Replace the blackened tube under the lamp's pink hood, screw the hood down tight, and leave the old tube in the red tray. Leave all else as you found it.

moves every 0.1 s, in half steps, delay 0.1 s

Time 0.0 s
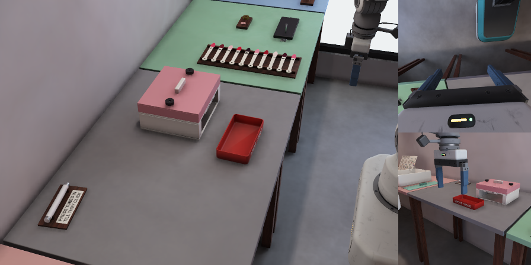C539 R610700564500600501467500405110e615580494

hold
B504500500
B513500500
B525500500
B535500500
B543500500
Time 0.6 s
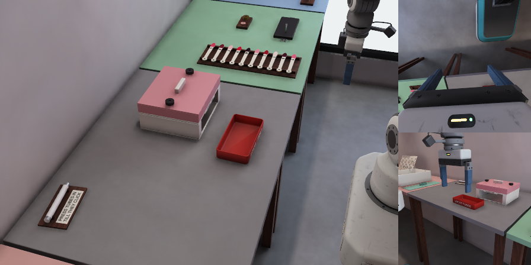C539 R604700566500600501467500406110e611580496

B546500500
B544500500
B538500500
B528500500
B515500500
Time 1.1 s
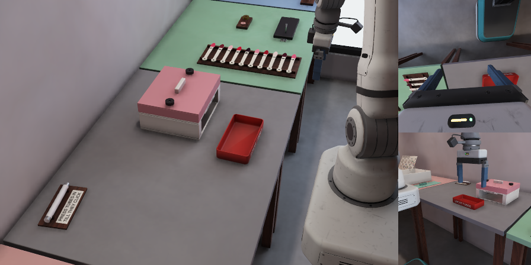C539 R584700573500600500467500406110e591580503

hold
hold
hold
hold
hold
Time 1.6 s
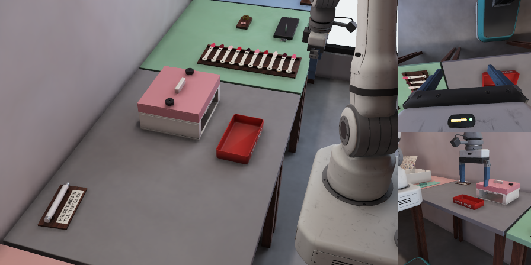C539 R582700574500600500467500405110e587580504

hold
hold
R485500505500508500500
R467502510500520500493
R439504520500544500500
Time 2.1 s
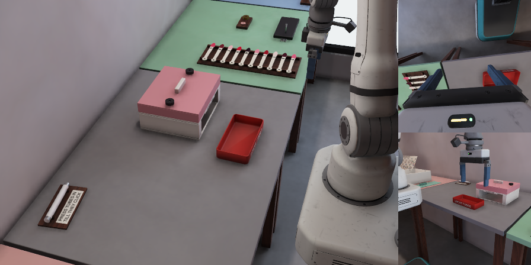C539 R580700575500600501464500407110e587580504

R415506529500566500486
R397508534500590500500
R392508535500604500491
R396506535500614500500
R403506533500616500492
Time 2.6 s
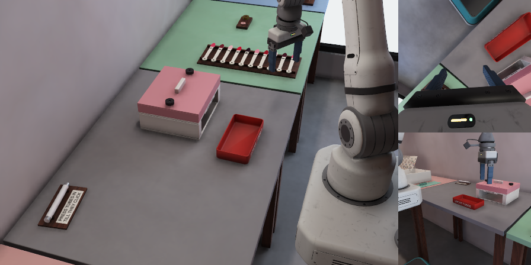C539 R557702582500600500412500452088e578584511

R407506530502616501500
R409508530502616501492
R412506529502616501500
R412508529502616501493
R412506529502616501500
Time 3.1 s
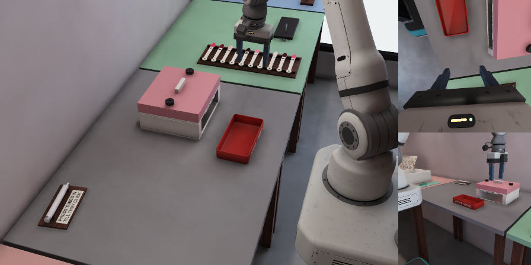C539 R534703589500600500413500549067e566591519

R412508529502616501492
R409508530500616500500
R407508530500614500492
R400508533502614501500
R396510535502612501495
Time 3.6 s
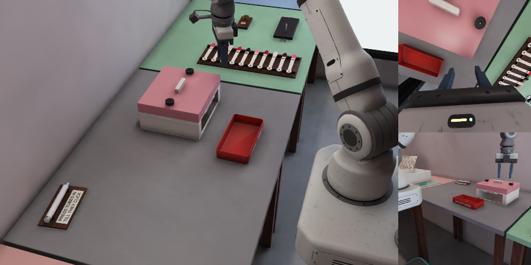C539 R510705596501600500494500600049e554601526

R395512534502602501500
R401514532502586501500
R425512523502558501500
R454508516500534500500
R480504509500516500500
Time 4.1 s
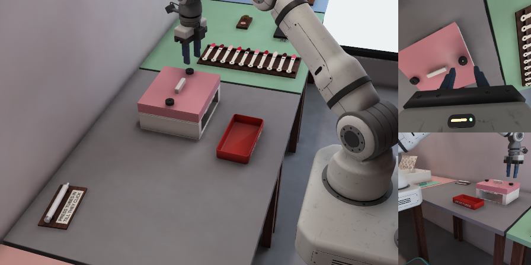C539 R487708603500600500562500579044e540618532

R493502503502506501497
R500500500502500501497
R501498498500498500497
hold
R500500500500500500500
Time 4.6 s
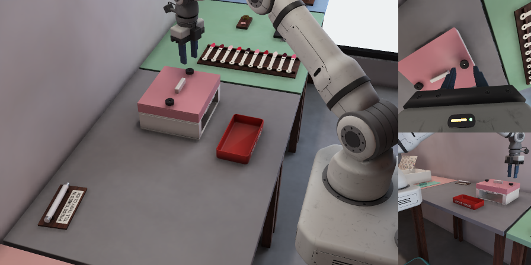C539 R485709604500600500565500576041e538620533

hold
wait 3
R501510498
R501522498500500500497
R501538498
R501546498
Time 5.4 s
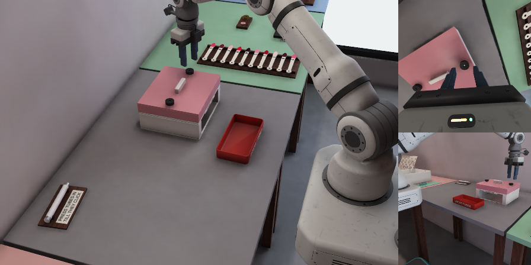C539 R485712604500600500565500576041e538621534

R501542498
R500528500
R500516500
R500512500
R500508500
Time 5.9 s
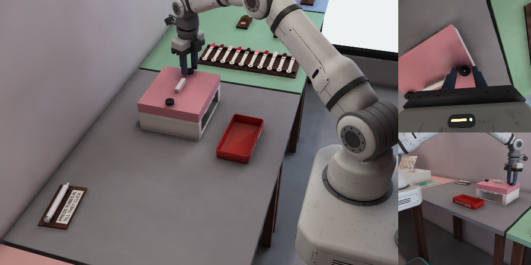C539 R486720603500600500565500576038e537624535

hold
hold
R503500499500500500462
hold
hold
hold
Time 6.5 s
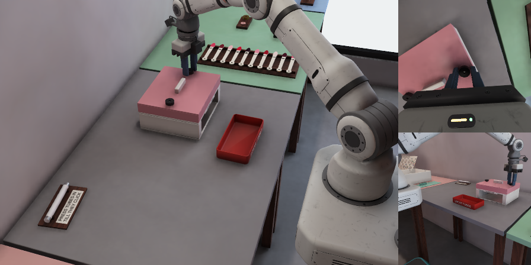C539 R486721603500600500565500576026e537625535

hold
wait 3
R500498500500450500500
R500498500499400502500
R500498500499374502500
R500498500499372502500
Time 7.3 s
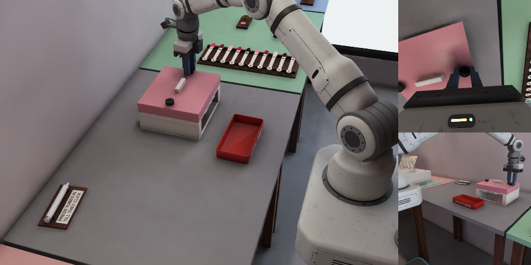C539 R486721603500600500538500593025e537625535

R500498500497372501500
R500498500497372501500
R500498500497372501500
R500498500497372501500
R500498500498372499500
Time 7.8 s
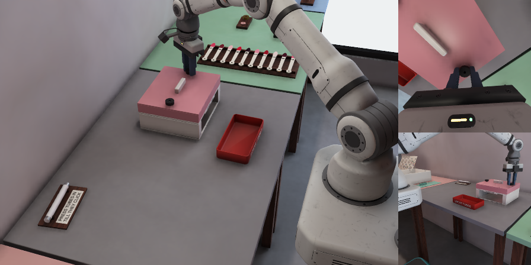C539 R486721603500600500433500575025e537624535

R500498500498372499500
R500498500498372499500
R500498500498372499500
R499498502498372499500
R499498502498372499500
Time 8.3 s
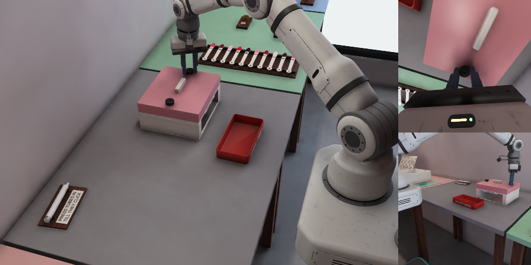C539 R486720603500600500404500473025e537624535

R499498502500372500500
R500498500500372500500
R500498500499372502500
R500498500499372502500
R500498500498372499500
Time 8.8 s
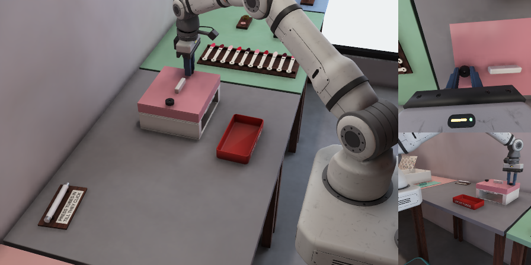C539 R486720603500600500482500402025e537624535

R500498500498372499500
R500498500498372499500
R500498500497372501500
R500498500497372501500
R500498500498372499500
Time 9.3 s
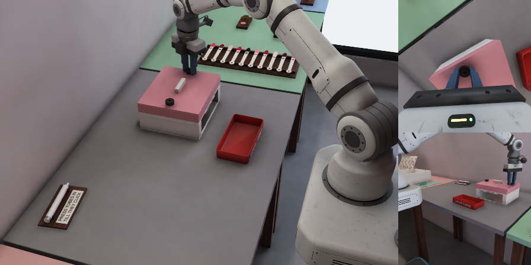C539 R486720603500600501581500441025e537624535

R500498500500372500500
R500498500498380499500
R500500500498420499500
hold
R500500500500494500500
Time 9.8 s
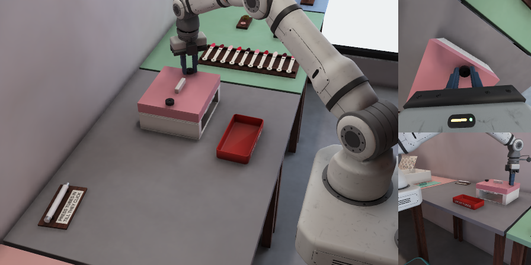C539 R486720603500600500594500535025e537625535

hold
hold
R500500500500500500513
hold
hold
hold
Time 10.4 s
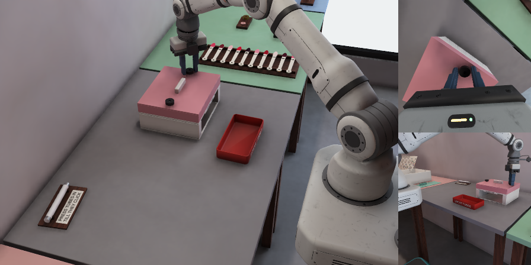C539 R486720604500600500592500538035e537625535

R500498500500526500500
R500498500500570500500
R500500500500606500500
R501500498500620500500
R500500500500622500500
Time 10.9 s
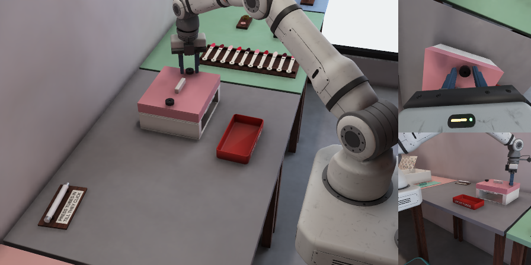C539 R486720603500600500600500498038e537625535

R500498500500622500500
R500500500501620498500
R501500498501620498500
R500500500500620500500
R502498501500622500500
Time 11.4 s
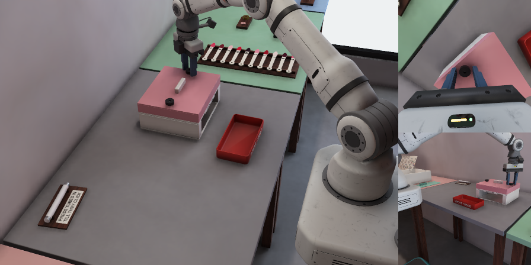C539 R486720603500600500547500412038e537625535

R502500501500622500500
R500500500501622498500
R500500500500620500500
R500498500500620500500
R501498498500620500500
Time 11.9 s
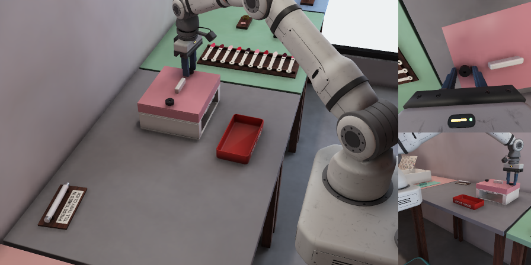C539 R486720604500600500446500416038e537625535

R501498498501622498500
R500500500501622498500
R500500500500620500500
R500500500502620501500
R500500500502622501500
